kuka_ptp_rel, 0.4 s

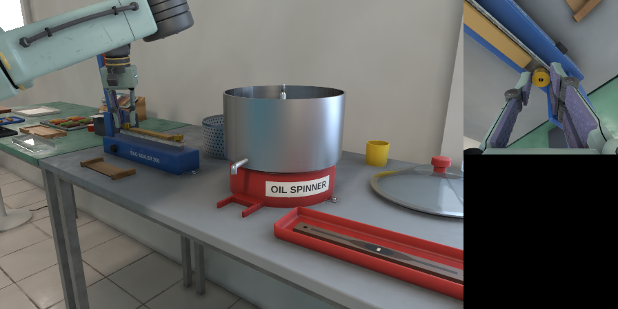R joints 22 109 -91 98 105 -81 33, 697 267 863, 9 8 -99, -68 73 0, 24. Torso joints 582. Base. Camera 146 -601 1048, 73 63 -29, 65 -76 -2

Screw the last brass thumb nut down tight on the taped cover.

PTP_REL {A1 -0.26, A2 -5.92, A3 4.05, A4 -3.92, A5 0.36, A6 -5.04, A7 -49.34}
GRIP(37.3)
